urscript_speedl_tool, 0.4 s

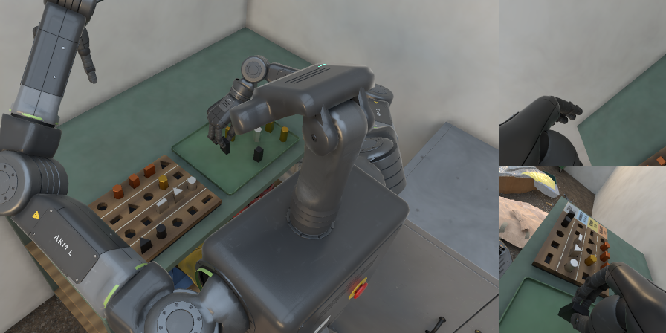R -13 871 851, 0 100 0, -81 0 -59, 8, tips 15 34 124, 24 57 126, 7 57 126, -10 43 56, -22 42 51. L -312 538 722, 0 100 0, 69 0 -72, 96, tips 15 12 123, 21 -106 124, 4 -106 125, -13 -107 122, -28 -104 102. Base. Camera 992, 5 75 66, 100 -7 0

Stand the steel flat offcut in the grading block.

speedl(in_tool([0.038, 0.065, -0.001, 0.00, 0.00, 0.72]), a=5) # right
rq_move(255) # right
set_thumb([0.000, -0.006, 0.001]) # right
set_index([0.001, 0.004, 0.000]) # right
set_middle([0.000, 0.000, 0.000]) # right
set_ring([0.000, 0.000, 0.000]) # right
set_little([0.000, 0.000, 0.000]) # right
speedl(in_tool([0.000, 0.000, 0.000, 0.00, 0.00, 0.00]), a=5) # left
rq_move(0) # left
set_thumb([0.000, 0.000, 0.000]) # left
set_index([0.000, 0.000, 0.000]) # left
set_middle([0.000, 0.000, 0.000]) # left
set_ring([0.000, 0.000, 0.000]) # left
set_little([0.000, 0.000, 0.000]) # left
set_base([0.000, 0.000, 0.000])
